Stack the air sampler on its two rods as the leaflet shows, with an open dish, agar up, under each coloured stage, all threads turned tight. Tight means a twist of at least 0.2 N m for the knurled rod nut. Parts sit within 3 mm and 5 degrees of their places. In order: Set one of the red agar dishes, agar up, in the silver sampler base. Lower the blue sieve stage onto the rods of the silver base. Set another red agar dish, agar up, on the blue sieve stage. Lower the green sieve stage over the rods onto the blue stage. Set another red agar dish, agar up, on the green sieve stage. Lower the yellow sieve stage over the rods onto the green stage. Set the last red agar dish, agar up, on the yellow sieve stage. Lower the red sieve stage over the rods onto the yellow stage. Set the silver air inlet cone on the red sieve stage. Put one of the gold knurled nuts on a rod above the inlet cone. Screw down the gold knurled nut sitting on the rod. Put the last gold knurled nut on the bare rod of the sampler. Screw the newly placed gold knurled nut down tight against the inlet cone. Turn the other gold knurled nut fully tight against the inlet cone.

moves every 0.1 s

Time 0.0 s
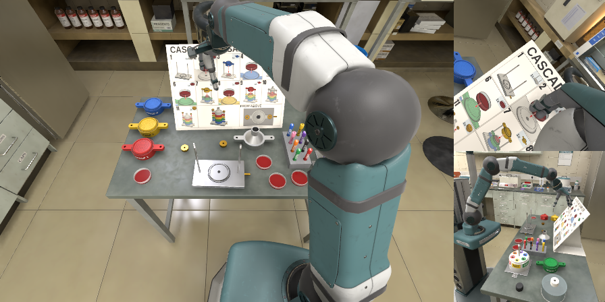C555 R488600394500600500462500592096t515488623i521606624m504606625e536540287 E512554

hold
R500495500
R500486500t500501500i500499500m500499500
R500483500t500512501i500488501m500488500
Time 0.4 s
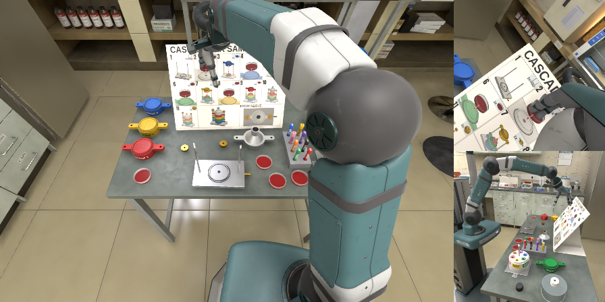C555 R488597394500600500462500592096t515489623i521604625m504605625e536540286 E512554

R500487500t500511501i500486501
R500492500t500514501i500487501m500488500
Rt500505501i500498500m500499500
Rt501519500i500490500m500494500
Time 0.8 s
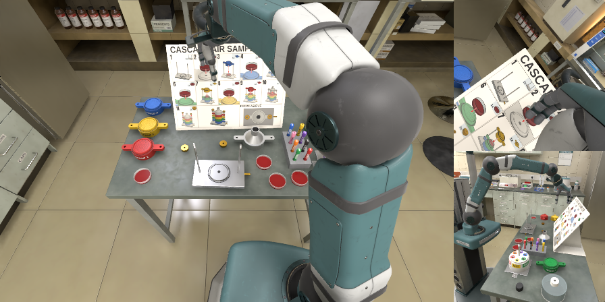C555 R488594393500600500462500592074t515503625i521591626m504594625e536540286 E512554

Rt500506500i500498500m500498500
Rt501519499i500489500m500492500
Rt499493500i500503500m500498500
B498500504
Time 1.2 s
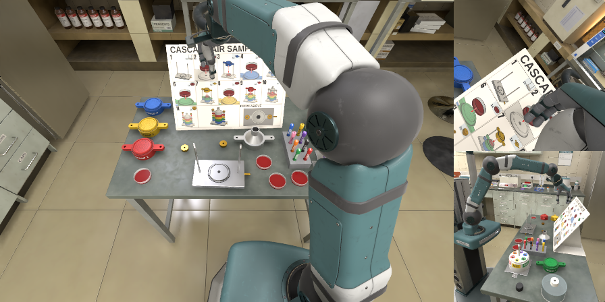C555 R488594393500600500462500592058t515513625i521585626m504588625e536540286 E512554

B493500516
B487500532
R499499498 B481499548
R499499499 B476499560
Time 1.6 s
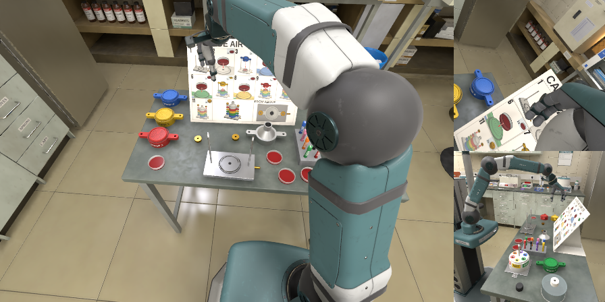C555 R488594393500600500462500592068t515505625i521588626m504589625e537540287 E512554

R499500499 B471498568
B469498573
B469498575
B470498572
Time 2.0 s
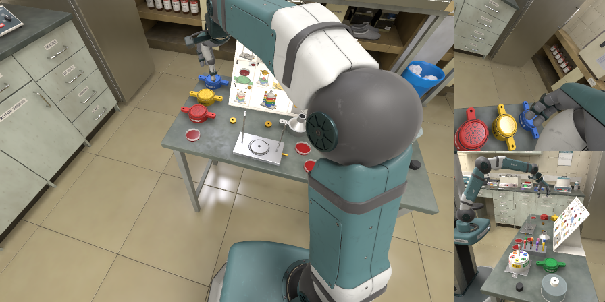C555 R488594393500600500462500592068t515505625i521588626m504589625e537540288 E512554

B473498565
B477499555
B482499542
R501500501 B488499527
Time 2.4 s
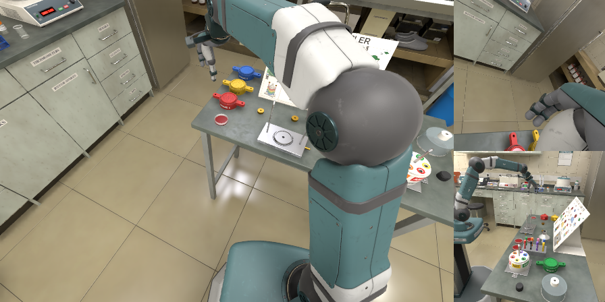C555 R488594393500600500462500592068t515505625i521588626m504589625e536540287 E512554

B495500512
R502500501
R502501502
hold
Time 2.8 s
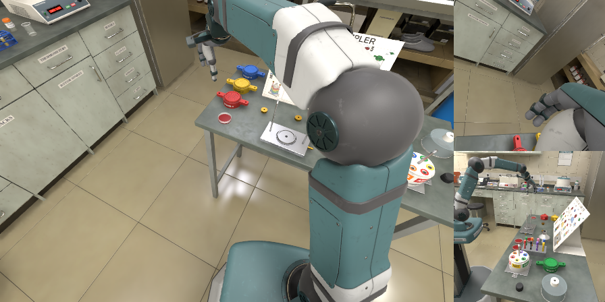C555 R488594394500600500462500592068t515505625i521588626m504589625e536540286 E512554

hold
hold
R503510501
R505521502500501500500
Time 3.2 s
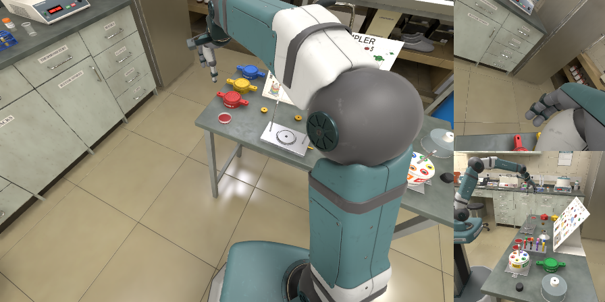C555 R489597394501600500462500593068t515505625i521588626m504589625e536540286 E512554

R508534505500502500500
R510542506500502500500
R512548506500503500500
R513550506500503500500
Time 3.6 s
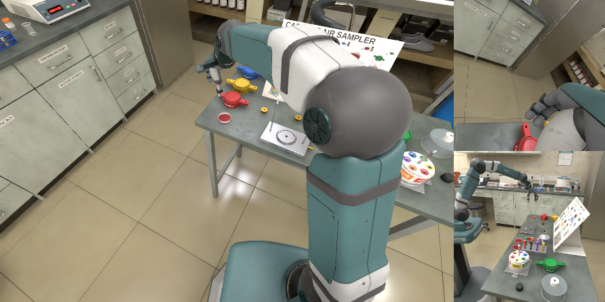C555 R493615396500600500466500594068t515505625i521588626m504589625e536541289 E512554

R513550506500503500500
R513550506
R513548506501502500500
R511544505500502500500
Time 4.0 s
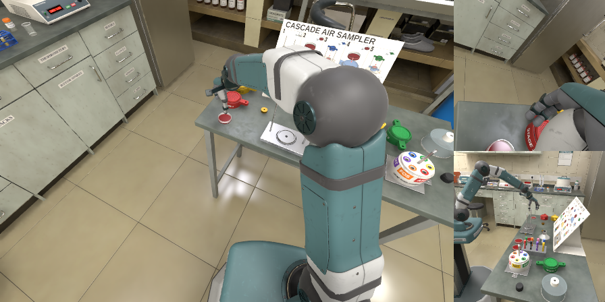C555 R498635398500600500469500595068t515505625i521588626m504589625e535545295 E512554

R508534504500502500500
R505523502
R503512500
R501504500
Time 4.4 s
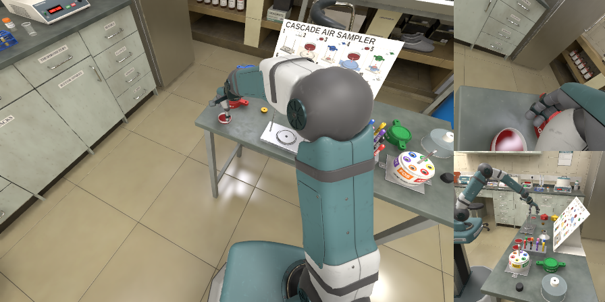C555 R499644399500600500470500595068t515505625i521588626m504589625e535548299 E512554

hold
hold
hold
R500509501
R501518502
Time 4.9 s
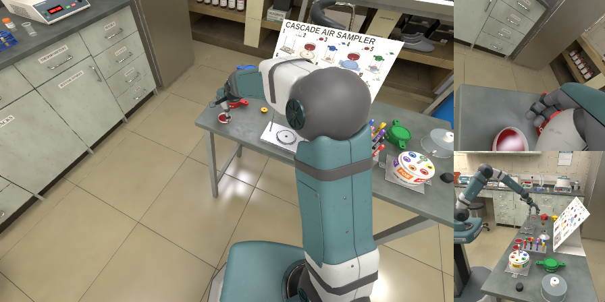C555 R499646400500600500470500595068t515505625i521588626m504589625e535548300 E512554

R501522502
R501518500
R500510499
hold
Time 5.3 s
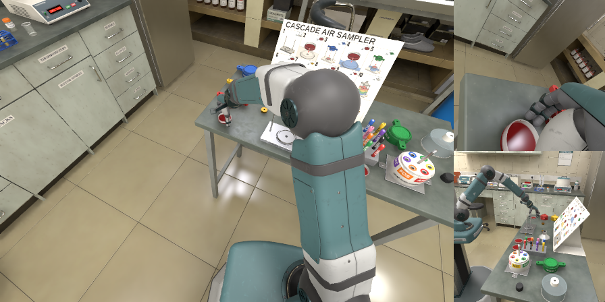C555 R500652400500600500470500595068t515505625i521588626m504589625e534551303 E512554

hold
R500500500
Rt501502500i500497500m500495500
hold
Ri500497500m500495500
Ri500496500m500495500
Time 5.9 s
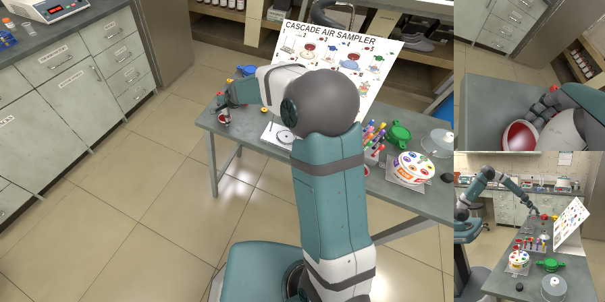C555 R500652400500600500470500595063t515507625i521585626m504583625e534551303 E512554

Rt500502500m500495500
Ri500496500m500495500
Ri500496500m500495500
Rt500502500i500496500m500495500
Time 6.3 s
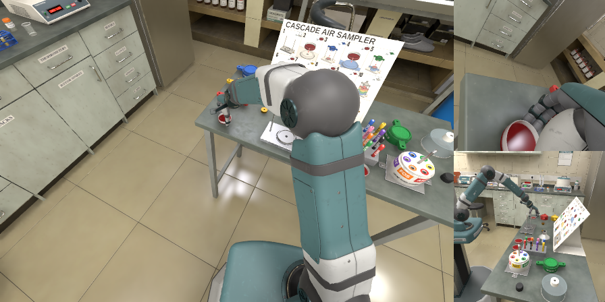C555 R500652400500600500470500595055t515508625i521580626m504577625e534551303 E512554

Rt500503500i500495500m500495500
Ri500495500m500495500
Rt500498500i500494500m500499500
Ri500494500
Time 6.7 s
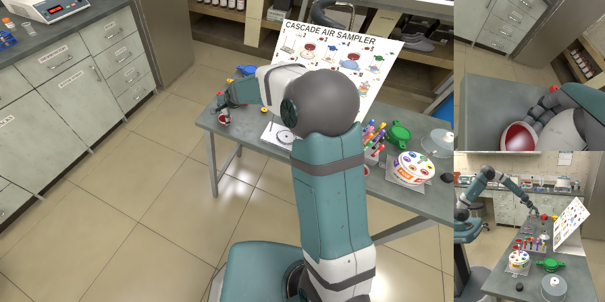C555 R500652400500600500470500595051t515508625i521575626m504574626e534551303 E512554

Rt500499499i500498499m500499499
Rt500506499i500498499m500497499
Rt500509499i500498499
Rt500508500
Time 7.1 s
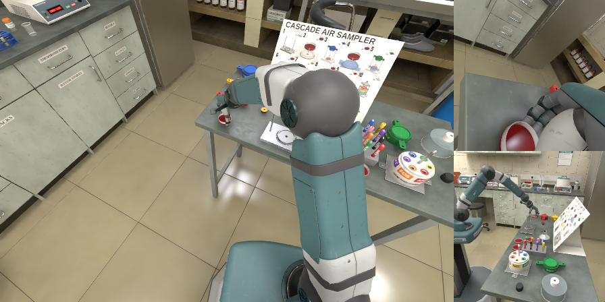C555 R500652400500600500470500595049t515509624i521574625m504573625e534551303 E512554

Rt500508500i500495500m500496500
hold
Ri500494499
R500498500
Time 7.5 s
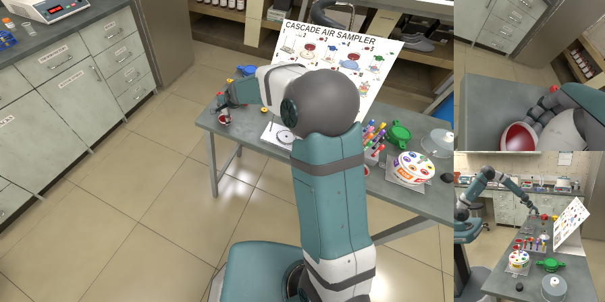C555 R500652400500600500470500595049t515509624i521573626m504573626e534551303 E512554

R501492497
R503485493
R505486486
R508491478
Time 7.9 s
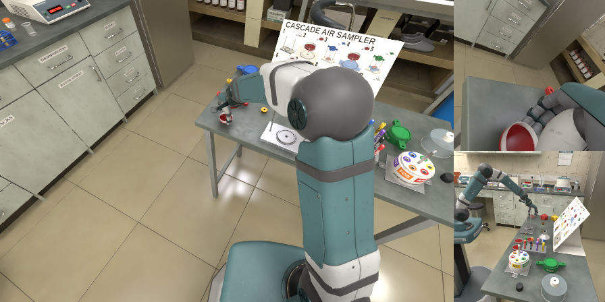C555 R501647396500600500470500595049t515509624i521573625m504572626e535548299 E512554

R511496468
R514498460
R516499454
R517500451
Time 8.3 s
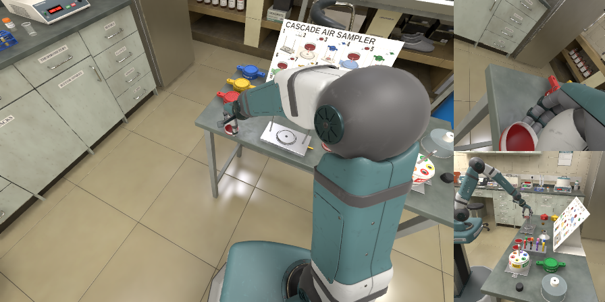C555 R507647379500600501470499595049t515509624i521573625m504572626e539540288 E512554

R519500450499501500500
R523499451499502500500
R529498456499504500500
R535497462499506500500
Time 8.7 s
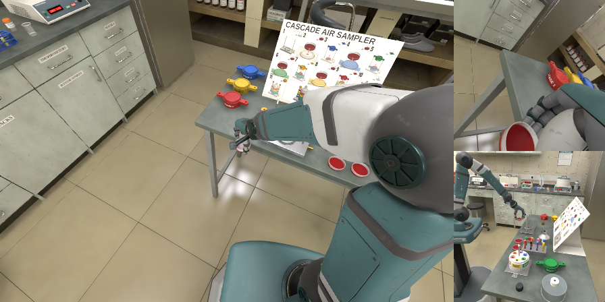C555 R517646359500600501474499597049t515509624i521573625m504572626e544534272 E512554

R543495473499509500500
R549494484499512500500t501508500i499496500m500496499
R554493495499514500500
R555492502499514499500
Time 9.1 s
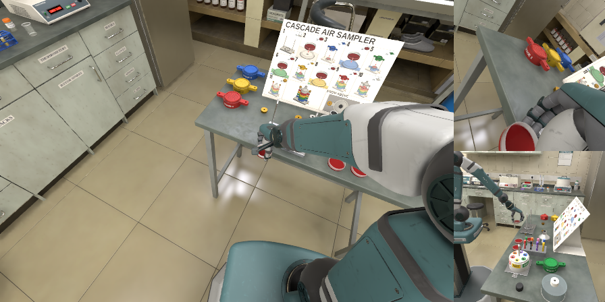C555 R536644353499600500491500600049t516509624i521573626m504572626e549531261 E512554

R552492504500513499500
R547493506500512499500
R539495512500510499500
R531496520500507499500
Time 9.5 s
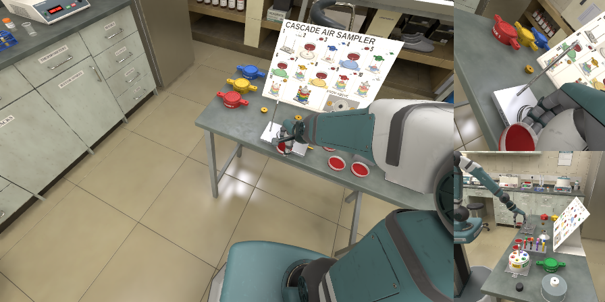C555 R553641357500600500506500600049t516509624i521573626m504572626e551531260 E512554

R521498528500504499500
R513499532500502500500
R507500531
R504501526
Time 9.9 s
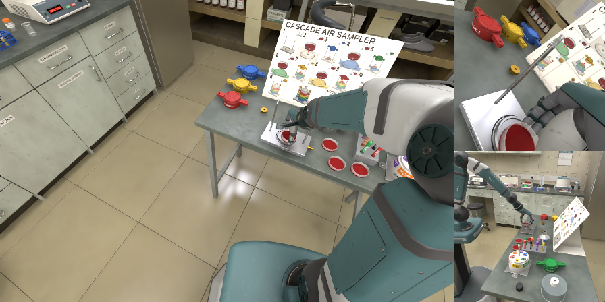C555 R557641368500600500509500600049t516509624i521573626m504572626e552533270 E512554

R502506517
R501510510
R500507505
hold
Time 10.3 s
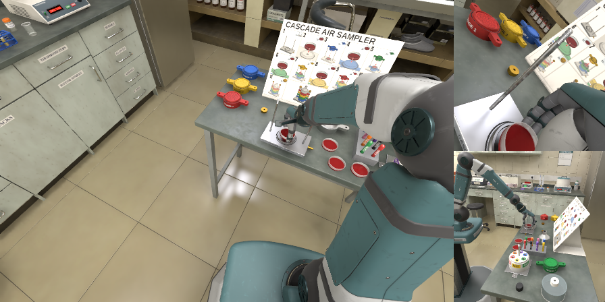C555 R558644373500600500509500600049t516509624i521573626m504572626e553535276 E512554

R500500499
hold
R501501500
R501504502
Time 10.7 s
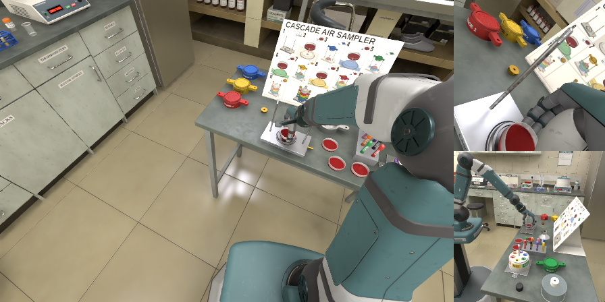C555 R558644373500600500509500600049t516509624i521573626m504572626e553535276 E512554

R501507504
R501508503
R500506501t499508500m500496498
R500503500
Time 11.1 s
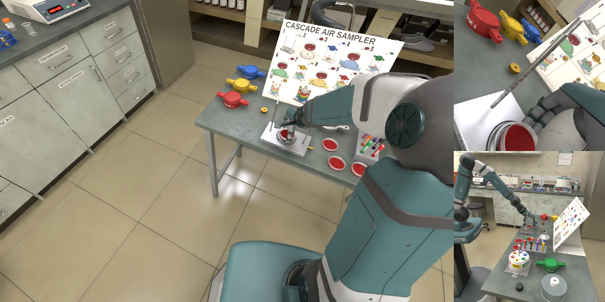C555 R558646374500600500509500600049t516508624i521573626m504572625e553536279 E512554

hold
hold
hold
Rt500504500i500498500m500498500
Rt501500500i500500501m500499500
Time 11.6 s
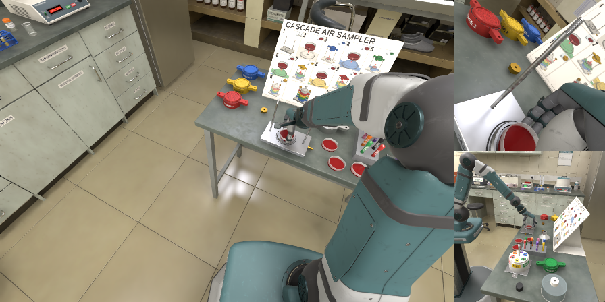C555 R558647374500600500509500600049t515508625i521573626m504572624e553536279 E512554

Rt500498500i500502500m500502500
Rt500496500i500504500m500505500
Rt500493500i500514499m500514501
Ri500514499m500517501
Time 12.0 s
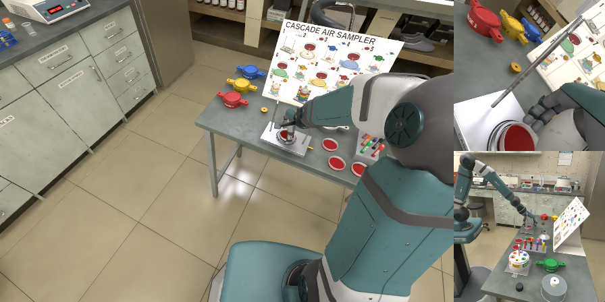C555 R558647374500600500509500600064t515502625i521582626m504581625e553536279 E512554

Rt500497500i500508499m500511500
R500500500t500503500m500503500
Rt500507500
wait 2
Rt499503500
Rt499503500
Rt499503500
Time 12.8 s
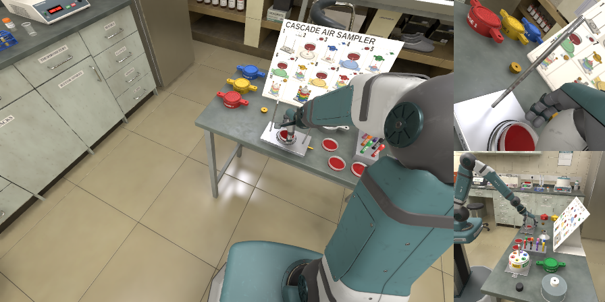C555 R558647374500600500509500600066t515506624i521587625m504587625e553536279 E512554

Rt500503500
Rt500503500
hold
hold
R500489500
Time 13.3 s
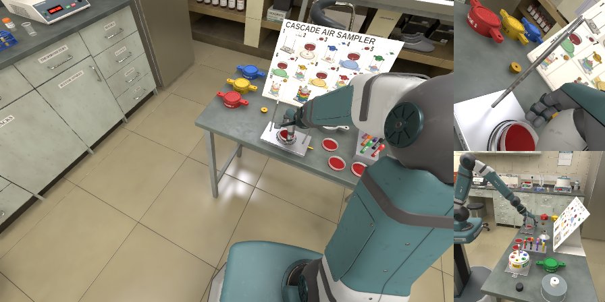C555 R558647374500600500509500600064t515507624i521587625m504587625e553536279 E512554

R500477500500500500500
R500462500t500501500
R500453500t500493500i500505500m500505500
R500447500t500482500i500516500m500516500
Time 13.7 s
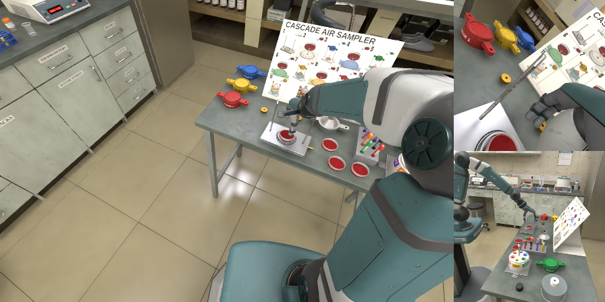C555 R558633374500600500509500600065t515508624i521588625m504588625e552533271 E512554

R500446500
R500447501t500489499
R500451501i500502500
R500462500
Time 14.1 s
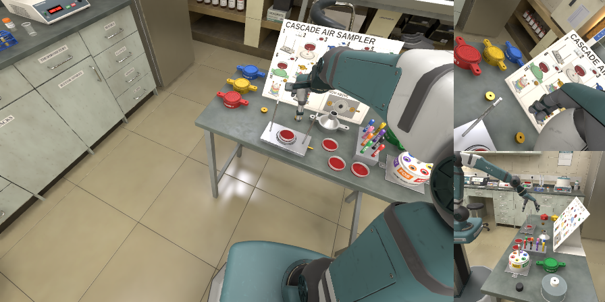C555 R558611374500600500509500600096t515491624i521603625m504603625e551531261 E512554

R500474500
R501487500
hold
R500500500
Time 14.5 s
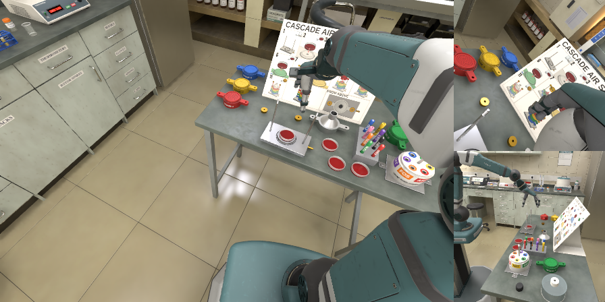C555 R558604374500600500509500600096t515490624i521602625m504603625e551531259 E512554

hold
hold
B504500506
B512500518
B521501532
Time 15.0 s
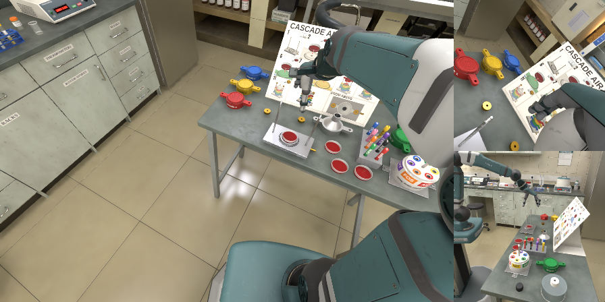C555 R558604374500600500509500600096t515490624i521602625m504603625e551531258 E512554

B529501545
R499500501 B536502554
B542502563
R499501501 B547503571
